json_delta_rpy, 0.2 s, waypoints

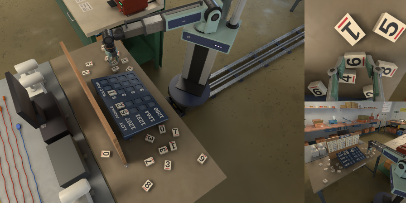R 490 -502 22, 0 0 -100, -92 39 0, 46. Base. Camera 1271 192 1100, -47 -23 -85, -44 90 0

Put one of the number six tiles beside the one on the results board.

{"arm": {"position": {"x": 2.3, "y": 2.2, "z": 16.0}, "grip": 0.38}}
